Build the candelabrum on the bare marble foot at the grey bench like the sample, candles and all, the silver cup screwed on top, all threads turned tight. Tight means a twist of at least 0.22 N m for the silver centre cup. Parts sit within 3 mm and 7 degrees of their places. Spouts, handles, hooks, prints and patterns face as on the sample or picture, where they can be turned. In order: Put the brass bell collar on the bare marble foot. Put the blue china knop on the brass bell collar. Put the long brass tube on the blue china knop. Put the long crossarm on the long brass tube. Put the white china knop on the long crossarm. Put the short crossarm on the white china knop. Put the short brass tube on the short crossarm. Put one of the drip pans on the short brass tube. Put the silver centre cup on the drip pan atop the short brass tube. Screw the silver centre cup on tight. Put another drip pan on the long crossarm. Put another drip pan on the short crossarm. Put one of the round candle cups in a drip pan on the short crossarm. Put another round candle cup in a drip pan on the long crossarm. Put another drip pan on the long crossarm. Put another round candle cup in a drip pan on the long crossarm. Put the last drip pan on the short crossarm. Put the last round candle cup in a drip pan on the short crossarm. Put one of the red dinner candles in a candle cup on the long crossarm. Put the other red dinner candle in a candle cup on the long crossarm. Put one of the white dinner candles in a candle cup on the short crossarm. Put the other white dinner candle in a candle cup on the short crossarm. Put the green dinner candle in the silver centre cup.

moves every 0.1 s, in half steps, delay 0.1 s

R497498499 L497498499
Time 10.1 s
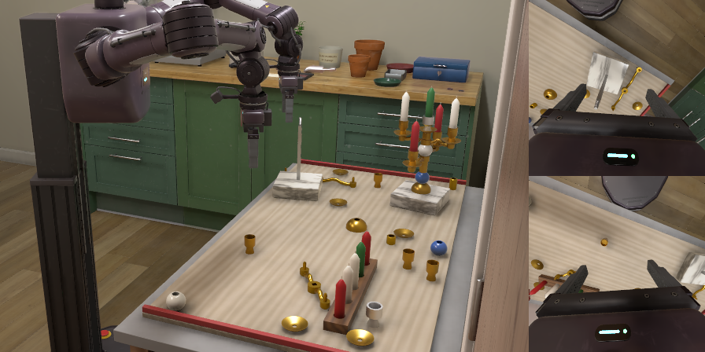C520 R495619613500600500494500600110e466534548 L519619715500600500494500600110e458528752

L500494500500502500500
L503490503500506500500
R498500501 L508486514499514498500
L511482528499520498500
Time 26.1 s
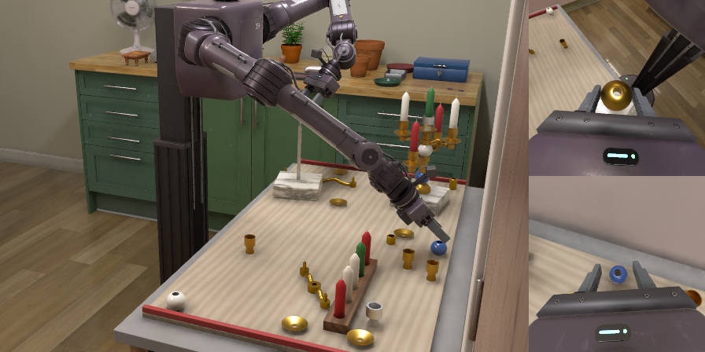C520 R614664602570571504505500400057e503570607 L528612705438571466453500588058e560531801

hold
hold
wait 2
L496498501
hold
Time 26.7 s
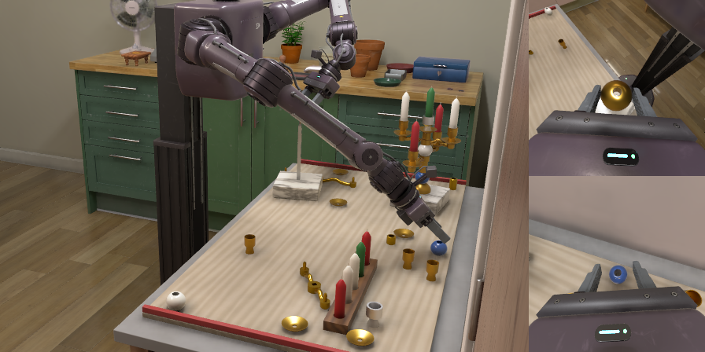C520 R614664602570571504505500400057e503570607 L528612705438571466453500588058e560531801

hold
hold
L498506501
R498502501 L498516501
R498506501 L499522503e509520490
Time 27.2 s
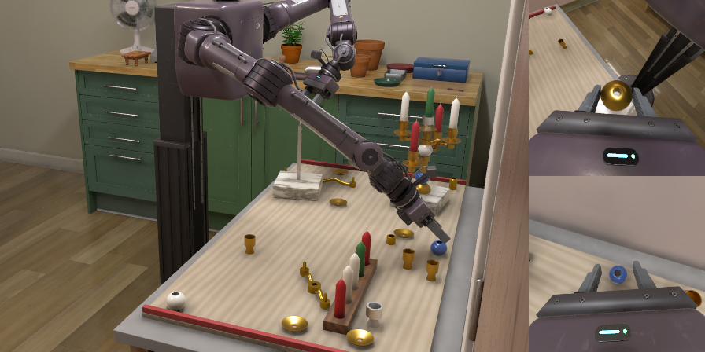C520 R614664601570571504505500400057e503570607 L527614705438571466453500588058e561532800

R499510503 L499526503e511530496
R497514503 L498528501
R497516503 L499530503
R497518499 L499534503
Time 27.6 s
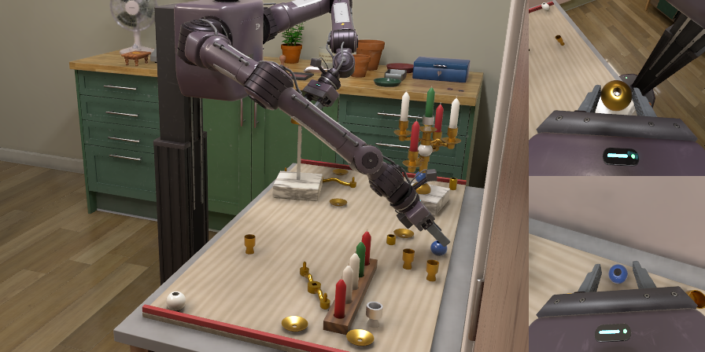C520 R614667602570571504506500400057e504573608 L528620705438571466453500588058e563537799

R496522500 L498544501
R498520501 L498562501e518538480
R499516503 L498578501e519556478
R498514501 L499586503
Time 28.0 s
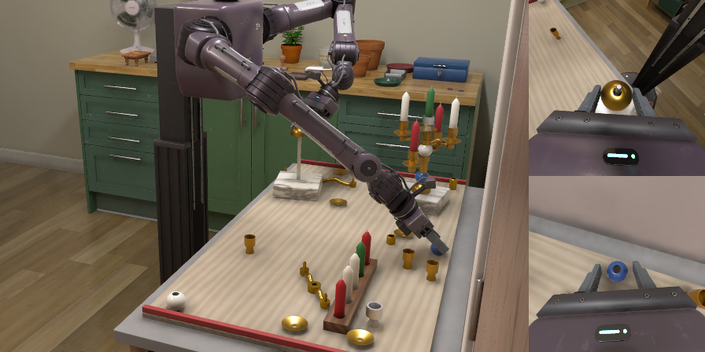C520 R614672602570571504505500400057e505577611 L527635705438571467453500588058e567545795

R498510501 L499586503
R496504501 L498586501
R496502501 L498586501
R498500501499500498500 L499574503
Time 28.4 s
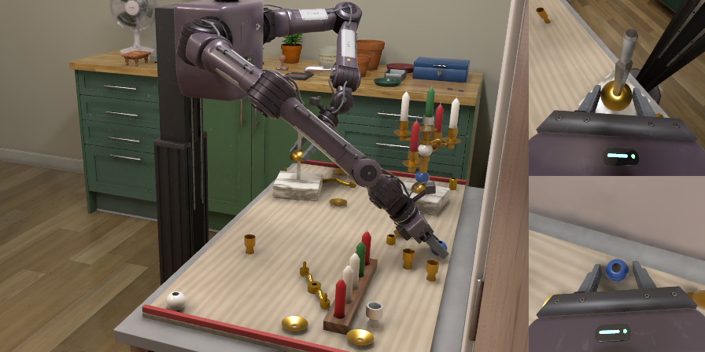C520 R614674602570571504505500400057e505578612 L527652705437570467453500588058e570556788

L499558503
L499538503
R496496501 L499520503
L499506503
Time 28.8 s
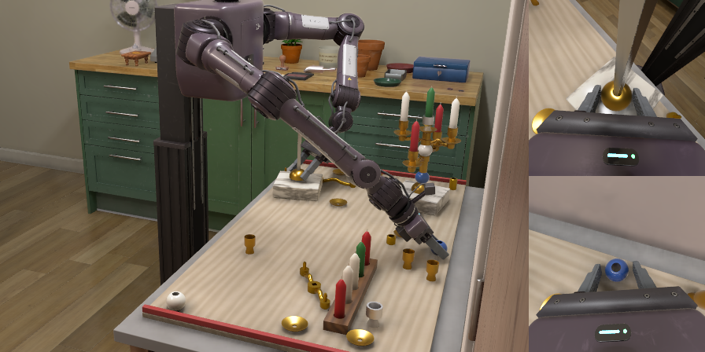C520 R615675602571570504506500400057e505578612 L528664705438571466453500588058e570562785

hold
hold
hold
R496496501500500500475 L498500501500500500512
hold
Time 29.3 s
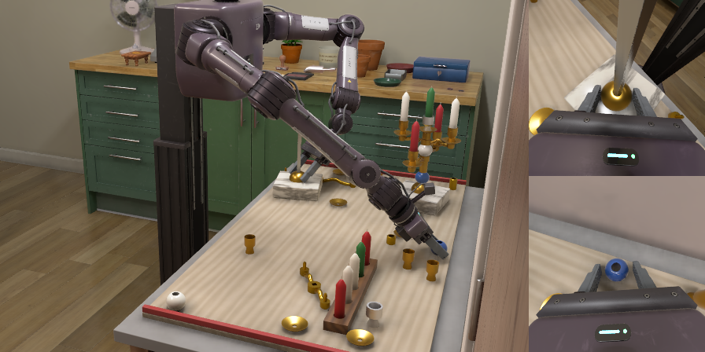C520 R614674601571570504506500400057e505578611 L527665705437571466453500588058e570562785

R498498501
hold
hold
hold
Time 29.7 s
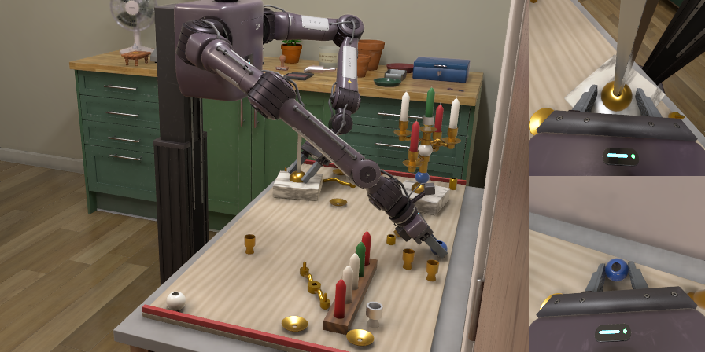C520 R614675601571570504506500400040e505579612 L527665705437570467453500588069e570562784

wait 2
R497484503500498500490 L507494506
R494472507500494500500 L517486511
R486456520500486500500 L531476518500498500500
R473446541500478500500 L542470525500492500463
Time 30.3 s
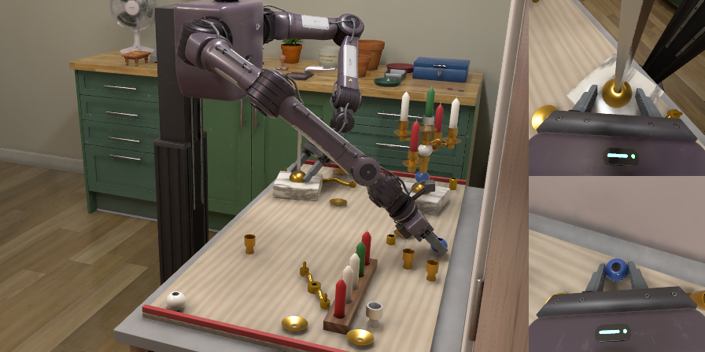C520 R614671602571571506509500400040e503574608 L530663706438571466453500588070e570559787

R459442561500470500500 L555464526498482501500
R451444577500464500500e466460468 L566464526497472503500e476492571
R447450585500462500500 L572466526498466505500e470504572
R446452587500462500500 L576468524497464503500e471500565
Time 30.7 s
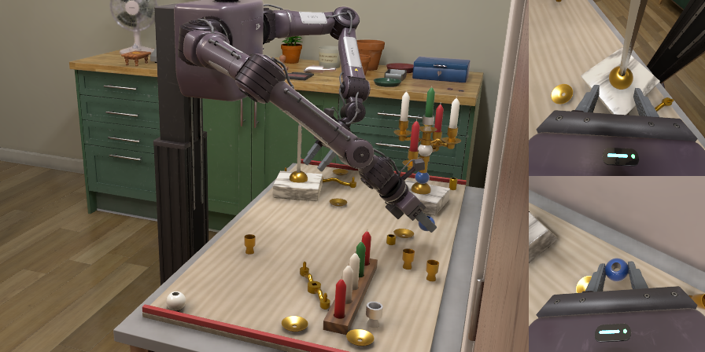C520 R605659616568570522532499405040e495563600 L544656712443569456439500579049e565557802

R445454586500462500500e471476481 L578470523497464503500e472498554
R445454584501462502500e473480485 L579470521495464504500e473498547
R442452583503462501500 L579472521497464503500
R444450582502462499500 L579474521496466501500
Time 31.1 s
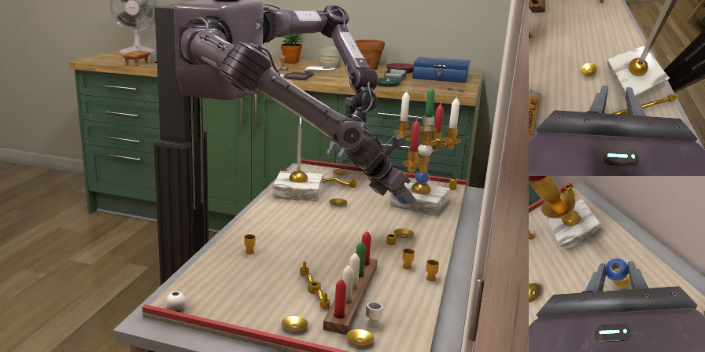C520 R593649635558571540557500418040e488557596 L561649717455566440419500559033e558556814

R444448582500462500500 L583474519494466502500
R441448581500464500500 L582476518494464502500
R440446577500464500500 L584478517496464501500
R438446573501464502500 L584482517496464501500
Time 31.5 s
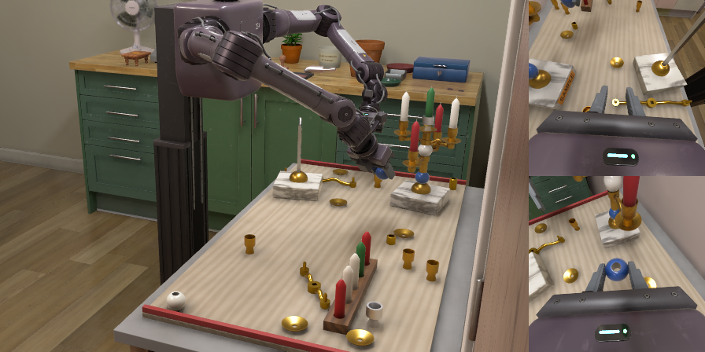C520 R581638652545571554577499436040e484550595 L580644720472563428407500536033e553557820

R438446573501462502500e501464504 L587484514496464500500
R436448574500462500500e505464507 L591488512496464500500
R434448573500464500500 L592492509494464500500
R433450571501464502500 L590498506494464500500
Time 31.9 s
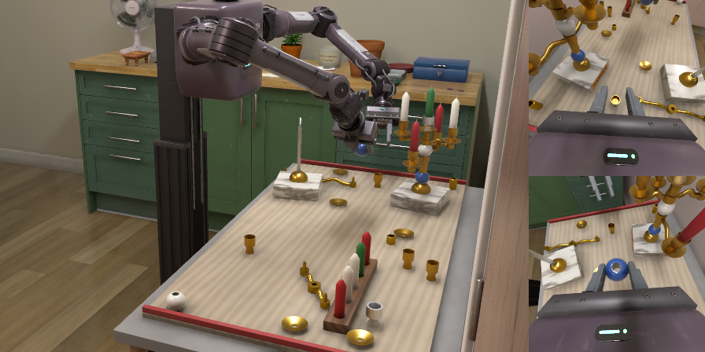C520 R568627669528571565592499460040e483543595 L600641723493561421400500509033e551559821

R431454570500464500500 L592504501495464498500
R429458571500464500500 L591510497495466498500
R427460571501464502500 L591516491495464498500e526522466
R424464570501464502500 L589522487495464498500e531528458
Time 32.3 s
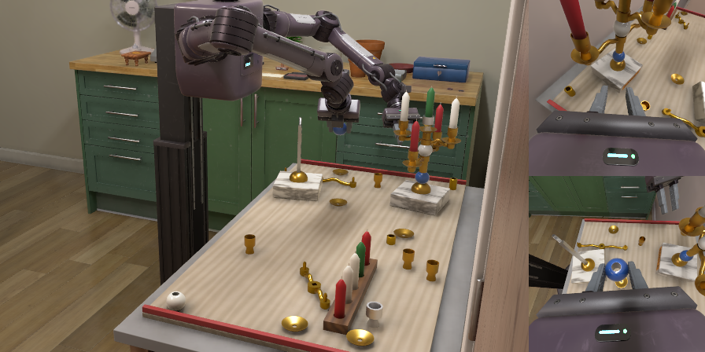C520 R553617685510571570599500486040e485538597 L621643723514557419402500482033e555563816

R422472571502466499500 L588530483495464498500e531534452
R422478571502466499500 L585536480495464498500
R428486564500468500500e535482523 L581542477496464495500
R439492554500474500500e533484524 L576548475496464495500
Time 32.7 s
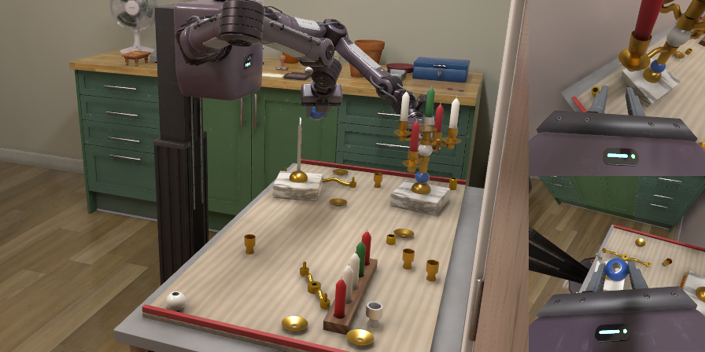C520 R537611701491571570599500513040e491533601 L641650720536554424410499457033e561571805

R458498536500484500500 L562550476497468497500
R474502521 L546546480497472497500
R486502508 L527534485499480496500
R494500500502500499500 L510524492499488498500
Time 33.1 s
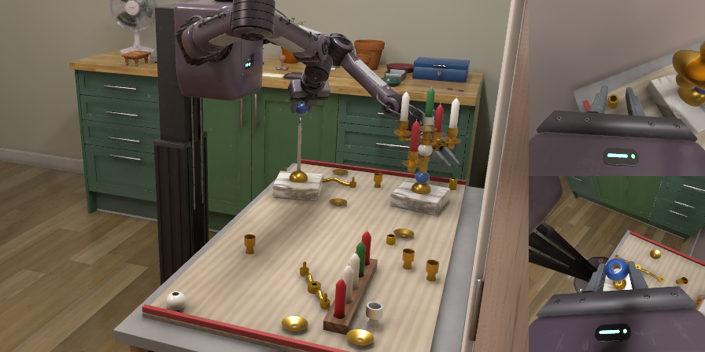C520 R529612708484571568597500523040e494533603 L655662715555551433423499437033e563581794

R497498499 L500510496
hold
hold
hold
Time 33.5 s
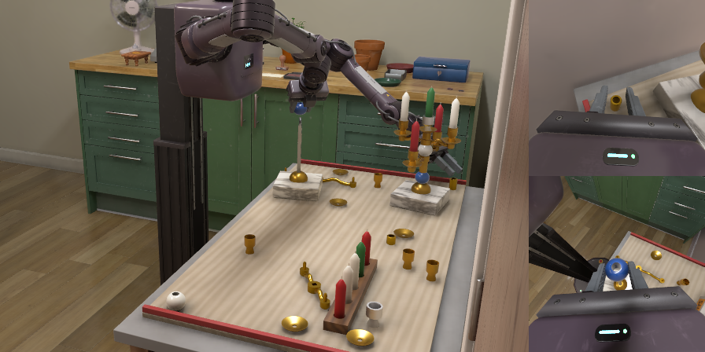C520 R529611708484571569597500523040e494533603 L655663715556550434424499435033e563583793

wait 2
R497500497 L497496497
hold
R497500497
L497496499
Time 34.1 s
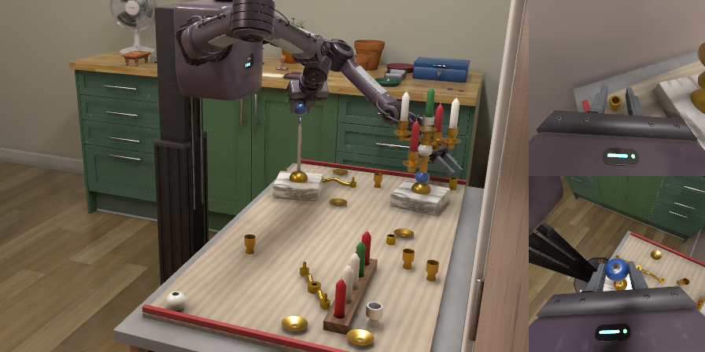C520 R529612708484571569597500523040e494533603 L655663714556550434424499435033e563583793

hold
hold
R497508499 L497500499
R497518499 L497502499
R497526499 L497504499
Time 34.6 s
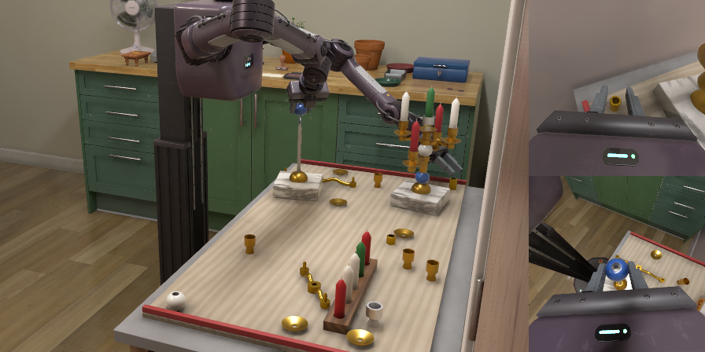C520 R529614707484571569597500523040e494534603 L655663714556550434424499435033e563583792

R497530499 L498508501
R498530501500500500500 L498512501
R498532501 L496516500
R497542499 L496518500
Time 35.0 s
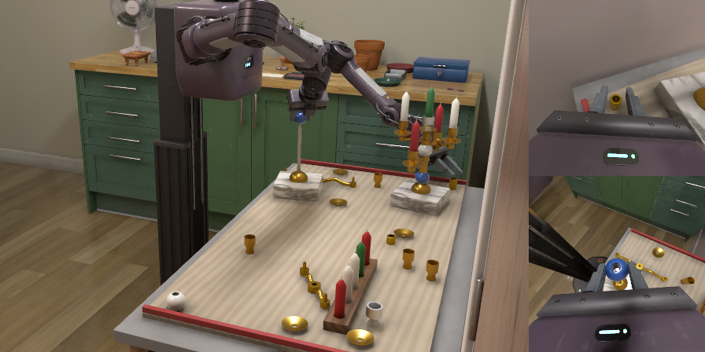C520 R529620708484571569597500523040e497537604 L655666714556550434424499435033e563585791

R497554499 L497518499
R497570499 L497516499
R497584499e533542517 L497516499
R497592499e528556513 L498512501
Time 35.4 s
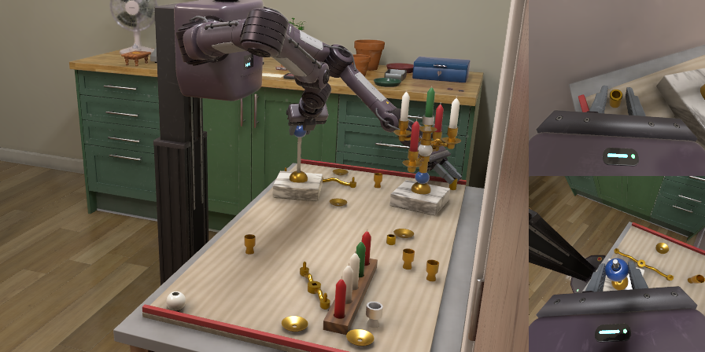C520 R529636707484571569597500523040e503545606 L655671714556550434424499435033e562588788

R497592499e520572507 L497508499
R497580499 L495504498
R497564499 L497500499
R497544499 L498498501
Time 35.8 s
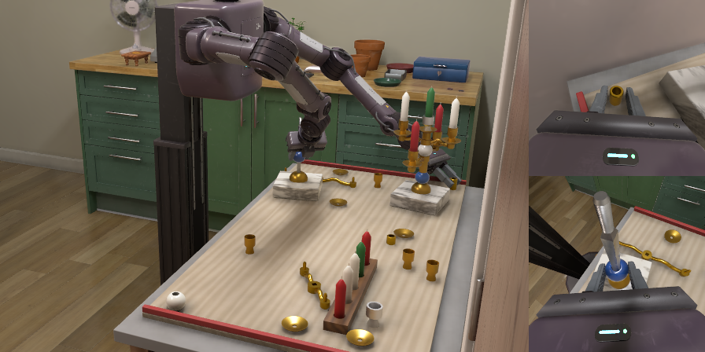C520 R529653707484571569597500523040e507558608 L655673714556550434424499435033e562589786

R497524499
R497510499
hold
hold
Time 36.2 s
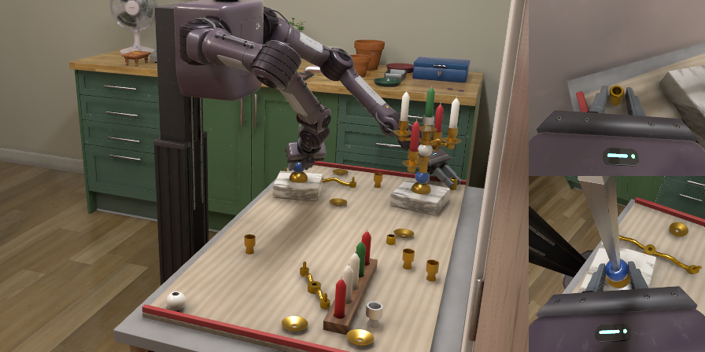C520 R529658707484570569597500523040e507560609 L655673714556550434424499435033e562590786

R497498499
hold
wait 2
R497500499500500500514 L496496501501500497482
hold
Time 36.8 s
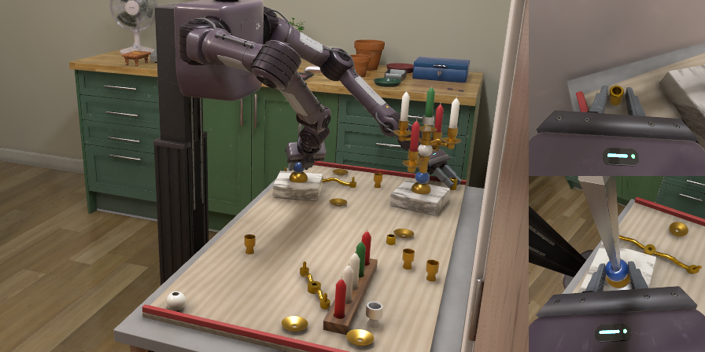C520 R529658707484571569597500523040e507560609 L655673714556550434424500435033e562590786

hold
hold
hold
hold
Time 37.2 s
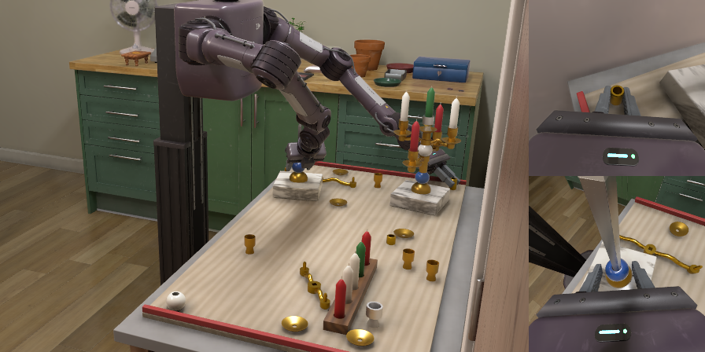C520 R529658707484571569597500523054e507560609 L655673714557550434424500435021e562590786

hold
L497498499500500500490
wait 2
R501494491 L495488498
R505488479 L490476497500504500500
R507480463e476496477 L473464496500512500500
R507474452500502500500e464494469 L449458490500522500500
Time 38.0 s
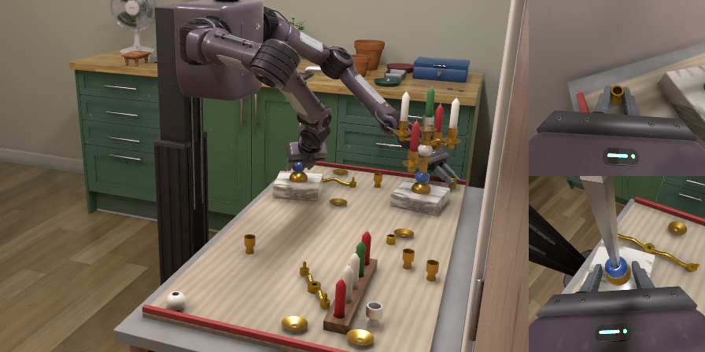C520 R530656704484571569597500523054e504559606 L654670714555550433423500437021e562586791

R507476452500512500500 L427454488500530500500
R509480458500524500503 L412450489500534500500
R512482459500532500500 L405448492500536500500
R515480456500534500500 L405446494500538500500
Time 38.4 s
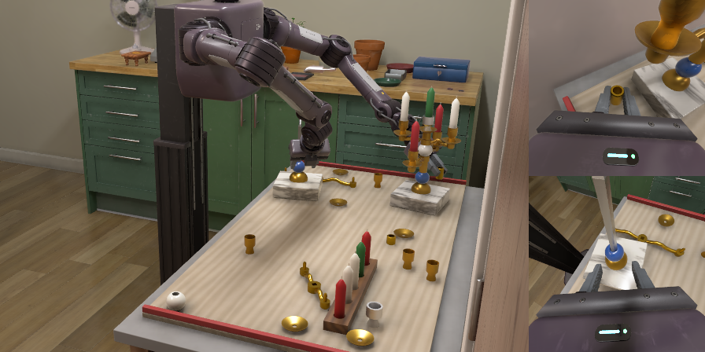C520 R532651694493571570599500510054e493557598 L638660712539550423411500455021e561576803

R518480452500536500500e433508466 L409444497498538501500
R522482451500536500500e431514471 L409442499498536501500
R522484451500536500500 L409440499500536500500
R523484455500536500500 L410440501500538500500
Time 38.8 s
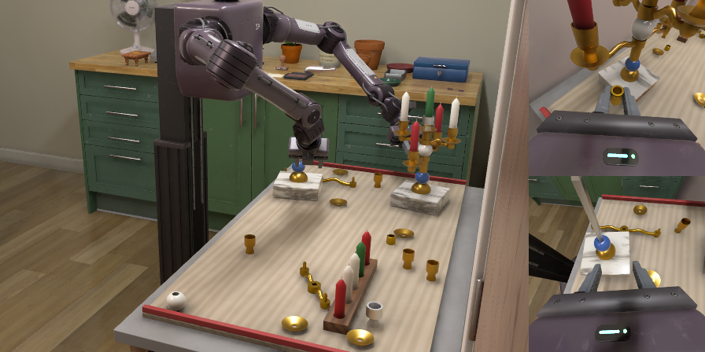C520 R537647684512571570599500483057e477558592 L618648712517550415402500481021e557567813

R526484456500536500500 L411438502500538500500
R528486455500536500500 L411438502500538500500
R527486453499536498500 L411440502500538500500
R527486453499536498500 L411440502500538500500e491468514
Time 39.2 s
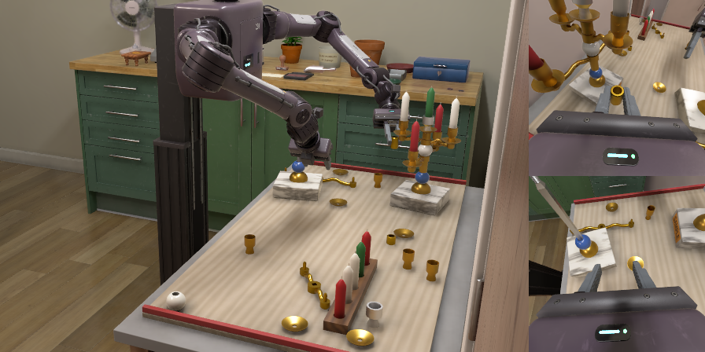C520 R544644672533571563588500453057e466558590 L596633712490550414401501512021e552559820

R527488453500536500500 L410440501501536502500e494466511
R529490452500536500500 L410440501501536502500
R529492454500536500500 L408444499500538500500
R529494454500536500500 L407446498500538500500
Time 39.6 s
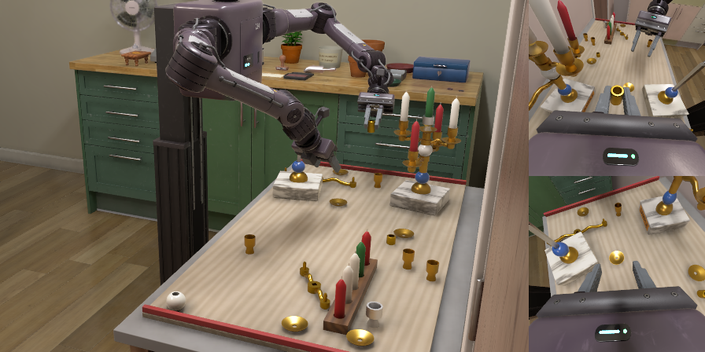C520 R549642663547571553575500433057e459558589 L579622713470550419406500535021e550553823

R529494452500536500500 L405450494500536500500
R528496451499536498500 L403454493501536502500
R526500451499536498500 L399460490501538502500
R526504451500536500500 L400466485500538500500
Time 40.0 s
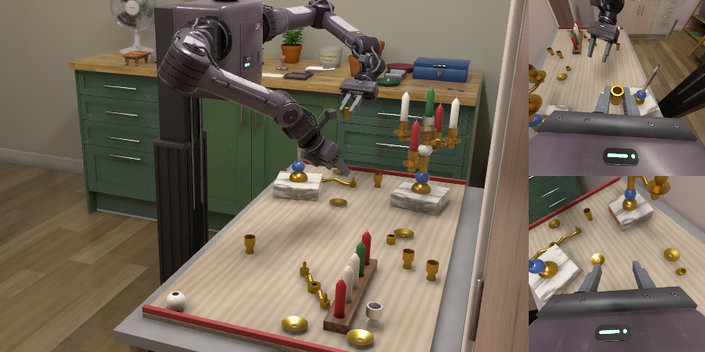C520 R556641652560571538554500416057e456559589 L558612711449550430419500559021e550550822

R524510450500536500500 L398474482500536500500
R522514451500536500500 L400484479500534500500e530480461
R517522455500536500500 L410496479500532500500
R514528458499536498500 L426504480498528501500
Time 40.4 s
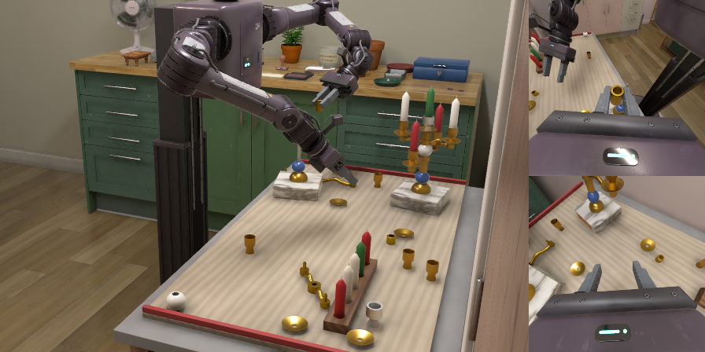C520 R561644641568571521529501404057e458561589 L536608707432551447438500579021e556546814

R509534467497532499500e529508502 L449508485498518501500
R505532479498528501500 L471508492500510500500
R502522489500520500500 L489504498
R499516496500510500500 L496502501
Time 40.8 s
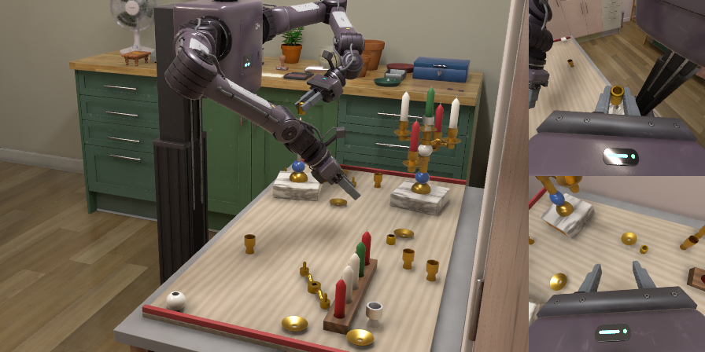C520 R563651634570571504506500400057e462563590 L527609704426550456449500586021e560546809

R496506501500504500500
hold
hold
hold
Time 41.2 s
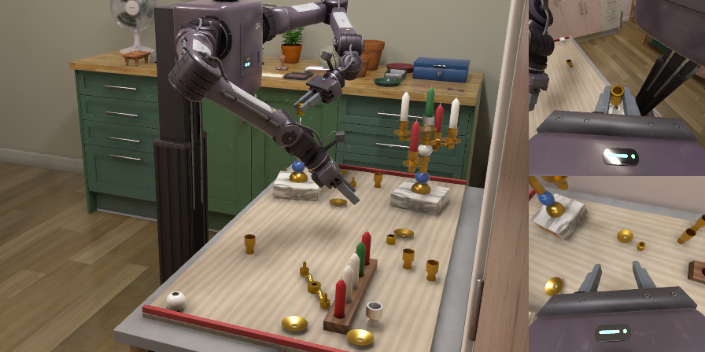C520 R563652634571571502503500400057e463563590 L527610704426550456449500586021e560546809

hold
hold
R499498503 L500500504
hold
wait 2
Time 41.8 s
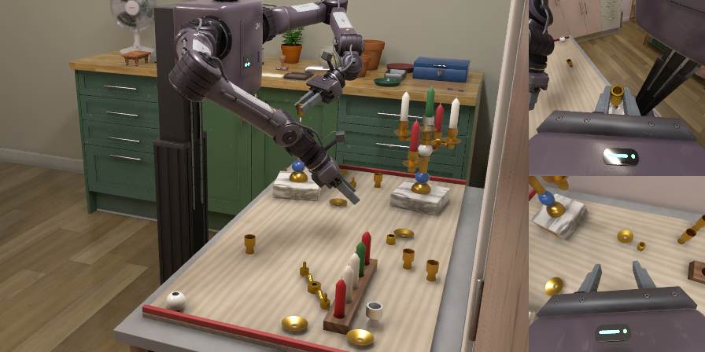C520 R563652634571571502503500400057e463563590 L527610705426550455449500586021e560546809

L499508503
L499520503
L498528501
L498530501
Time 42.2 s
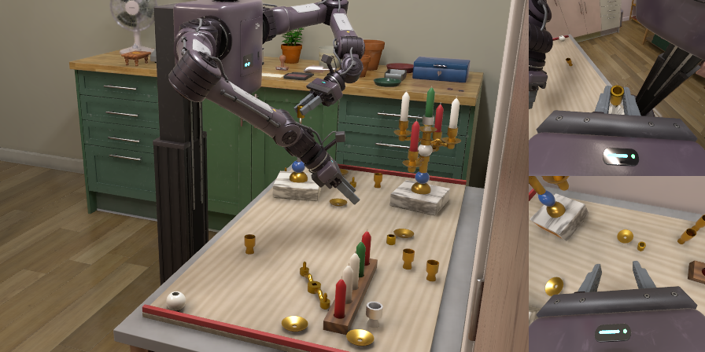C520 R563652634571571502503500400057e463563590 L527615705426550456449500586021e561547808

L499532503
R499498503 L499534503
L498544501
L500560500
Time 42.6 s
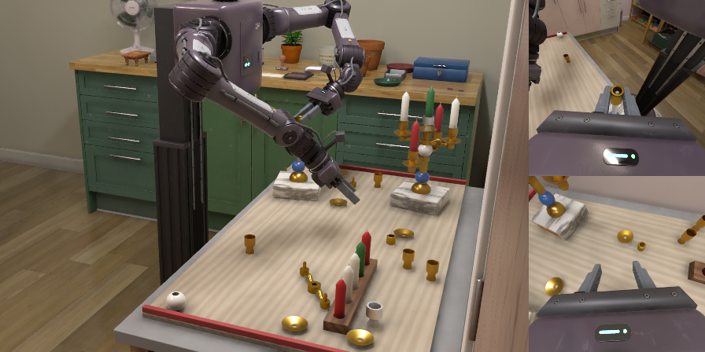C520 R563652635571571502503500400057e463563590 L527622705426550456449500586021e563550805

R500500500 L500576500
L500588500
L500584500e518532463
L501570502
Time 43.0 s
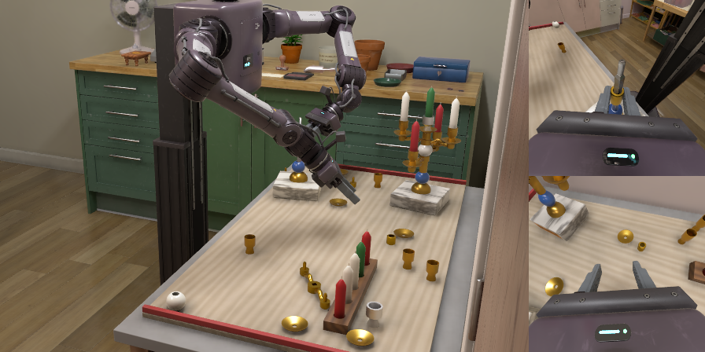C520 R564652635571571502503500400057e463563590 L527640705425550456449500586021e566557798

L500548500
L500528500
hold
L501502502
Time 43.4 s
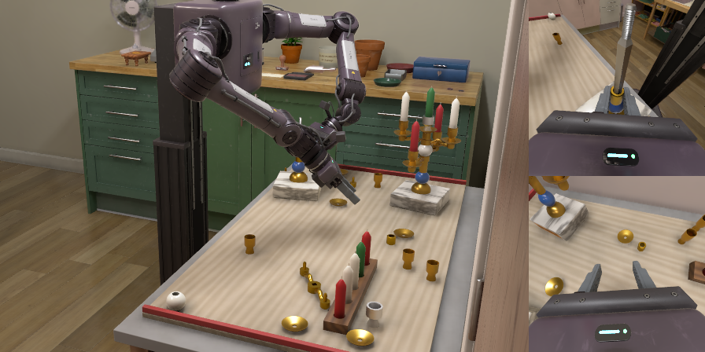C520 R563652635571571502503500400057e463563590 L527647705425550456449500586021e567560795

hold
hold
L498500501500500500500
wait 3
L498500501499500498515
L500500500
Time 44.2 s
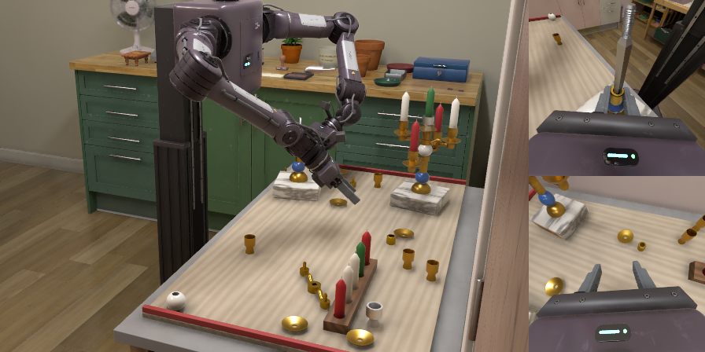C520 R563652634571571502503500400057e463563590 L527647705425549456449500586021e567560795

L500502500
hold
hold
hold
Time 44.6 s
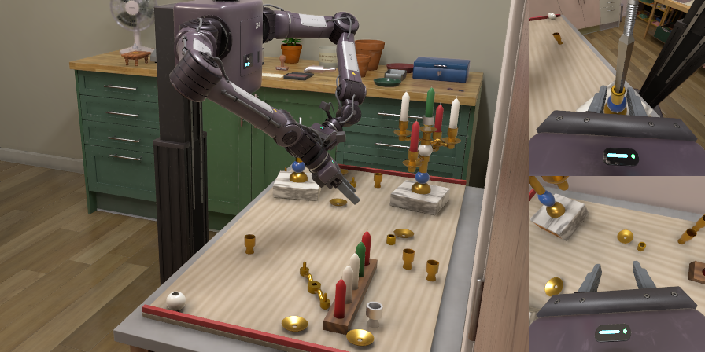C520 R564653634571571502503500400057e463563590 L527648704425550456449500586036e567561795

hold
L499498503
hold
L499498503
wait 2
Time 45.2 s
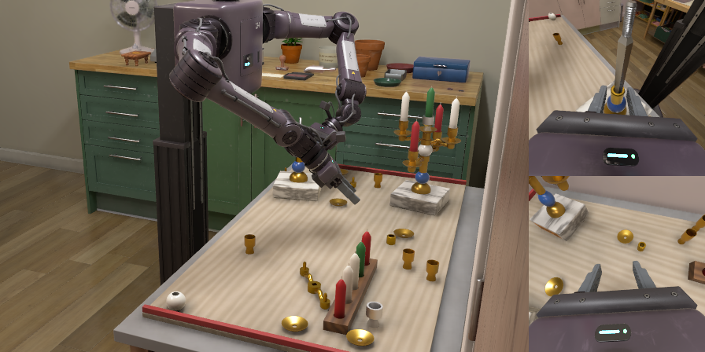C520 R564652634571571502503500400057e463563590 L527647705425550456449500586036e567560795

L505494507502500499500
L516486513
L529476519
L542464525500500500510
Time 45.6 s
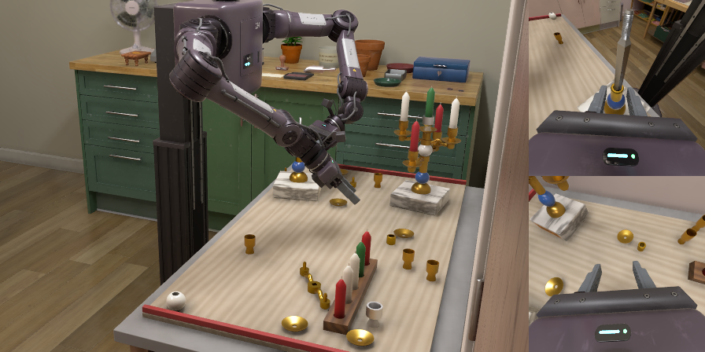C520 R563652634571571502503500400057e463563590 L532643708426550456449500586036e566558798

L557448519499498503500
L564434510497496503500
L566424504497496503500
L566420504499496503500
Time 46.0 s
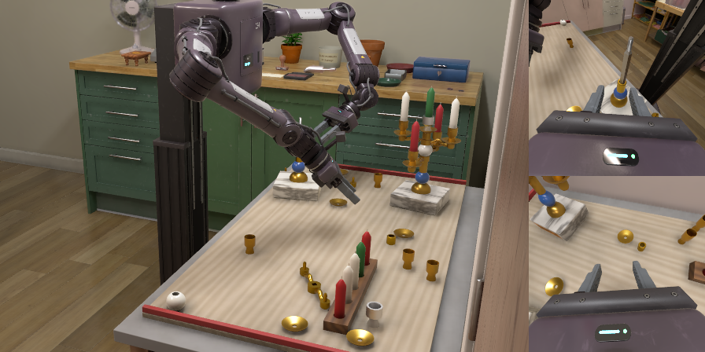C520 R564652634571571502503500400057e463563590 L547629710426548453446500584046e564551802

L563420503499496503500
L564422499497496503500
L566422494
L564426492499498503500
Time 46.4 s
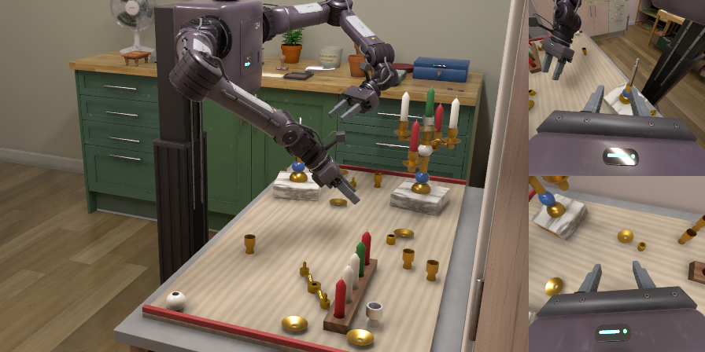C520 R563652635571571502503500400057e463563590 L560614709427546450444500583046e563544803

L558434490
L550446489
L534464493
L520480496498500501500
